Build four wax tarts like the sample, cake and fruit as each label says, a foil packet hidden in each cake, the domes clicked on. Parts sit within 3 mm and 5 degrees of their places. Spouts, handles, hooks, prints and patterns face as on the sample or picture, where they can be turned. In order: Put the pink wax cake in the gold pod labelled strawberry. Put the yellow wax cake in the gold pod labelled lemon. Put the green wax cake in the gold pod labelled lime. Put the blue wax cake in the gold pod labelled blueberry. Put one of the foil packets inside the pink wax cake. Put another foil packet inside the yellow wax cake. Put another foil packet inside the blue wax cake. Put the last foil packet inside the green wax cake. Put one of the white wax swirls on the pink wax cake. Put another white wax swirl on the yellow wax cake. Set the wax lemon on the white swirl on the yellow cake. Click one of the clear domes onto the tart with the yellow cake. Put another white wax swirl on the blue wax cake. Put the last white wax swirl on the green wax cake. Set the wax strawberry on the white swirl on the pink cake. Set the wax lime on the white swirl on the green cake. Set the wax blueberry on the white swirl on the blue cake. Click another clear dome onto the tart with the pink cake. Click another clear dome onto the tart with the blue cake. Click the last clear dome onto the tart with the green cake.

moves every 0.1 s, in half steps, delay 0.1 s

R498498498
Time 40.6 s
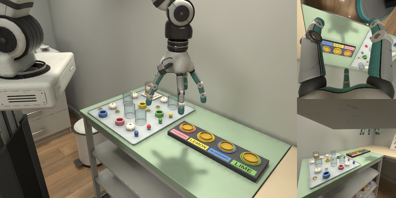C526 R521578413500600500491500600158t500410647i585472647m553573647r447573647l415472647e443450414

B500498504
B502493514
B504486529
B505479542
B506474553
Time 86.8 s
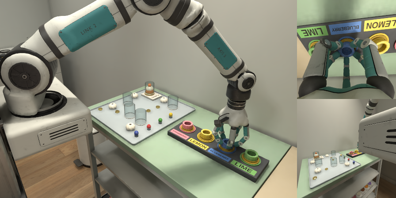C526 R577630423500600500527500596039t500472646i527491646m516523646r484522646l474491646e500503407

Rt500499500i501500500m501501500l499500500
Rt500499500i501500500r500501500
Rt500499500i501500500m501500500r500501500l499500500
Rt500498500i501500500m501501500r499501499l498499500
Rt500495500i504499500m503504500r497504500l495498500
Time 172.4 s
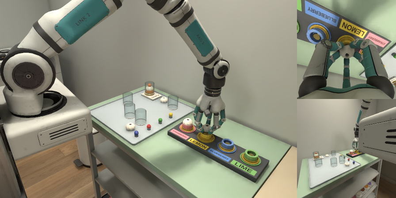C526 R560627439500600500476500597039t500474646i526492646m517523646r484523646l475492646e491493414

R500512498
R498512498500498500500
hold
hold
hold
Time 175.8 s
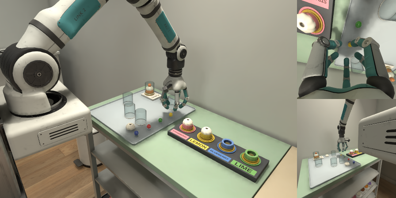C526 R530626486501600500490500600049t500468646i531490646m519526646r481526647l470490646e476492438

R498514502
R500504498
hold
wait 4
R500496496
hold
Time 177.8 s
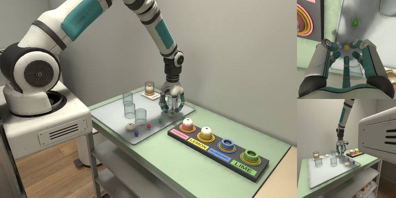C526 R529632487500600501491500600033t500476646i524492647m514520646r486520647l476492646e477495439

R500514498t500501500i499500500m500499500r500499500l501500500
R500522498t500503499i495502498m497496498r503495498l505501498
R500522498t500510495i485505492m491488492r509487491l514505492
R498518496t500499501i502500501m501502501r499502501l498499501
R498508496t500502499i496501498m498497499r502497498l503501499
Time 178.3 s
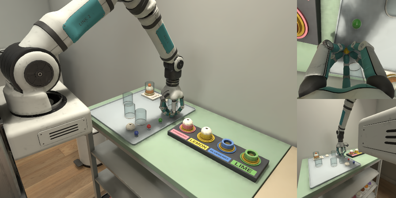C526 R529637487500600500491500600013t500483643i513496642m508511642r492511642l486495642e479498441

Rt500493504i510497506m506509506r493510506l490497506
R500500498
Ri506498503m503505503l495498503
Rt500500501i500500501m500500501r500501501l500500501
Rt500505500i495502500m497496500r503496500l505502500
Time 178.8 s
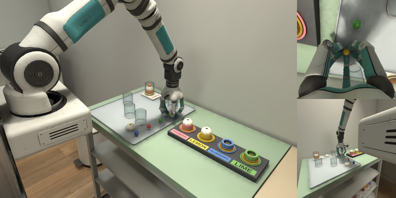C526 R529638487500600501491500600030t500477647i522493647m513519647r486519647l478493647e479499441

hold
Rt500506500i494502500m497495500r503495500l505502500
Rt500505500i494502500m497495500r503495500l506502500
Rt500505500i494502500m497495500r503495500
Rt500505500i494502500m496495500r504495500l506502500
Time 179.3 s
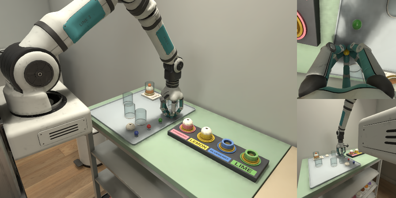C526 R529638487500600501491499600016t500485647i515496648m509513647r490513647l485495648e479499441

Rt500502499i496501498m498497498r502497498l504501498
Rt500505497i492502495m495494495r505494495l508502495
hold
R500496498
R500480496m496494496
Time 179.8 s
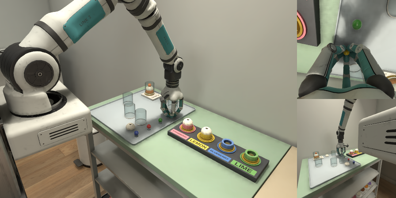C526 R529638487500600501491500600014t500486647i513496647m509512647r491512647l486495647e479499441

R502462492500502502500
R512446478498508502500
R524440460498512500500
R537444442500518500500
R545454428500524500500
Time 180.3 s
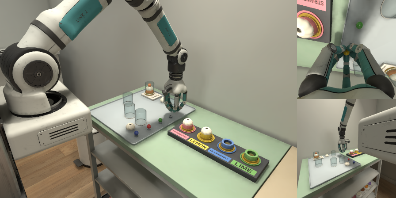C526 R534625479500600500500500600014t500486647i514496647m509512647r491512647l486495647e478491434

R549464420500528500500
R551468418500528500500
R551474418500528500500
R551478418500528500500
R553482417500528500500
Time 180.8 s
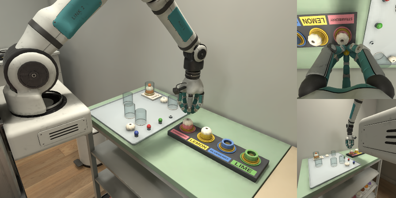C526 R547618460500600500524500597014t500486647i514496647m509512647r491512647l486495647e480487424

R553486417498528500500
R547496424498526500500
R539506438500522500500
R524514460500514498500
R508520480
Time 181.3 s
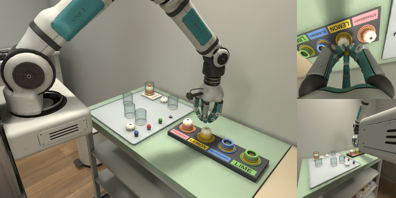C526 R560617440499600501546500589014t500486647i514496647m509512647r491512647l486495647e486488414

R500514494
R500504500500500500500
hold
R498498498i493503495m496495497r504495497l506503496
hold
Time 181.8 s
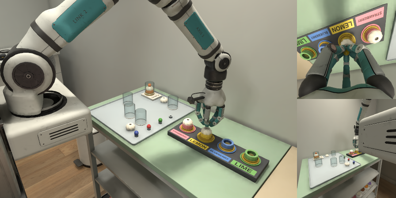C526 R560620439500600500547500588014t500486647i514496647m509512647r491512647l486495647e488490413

hold
R498498500
hold
R498498500
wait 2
R498504498
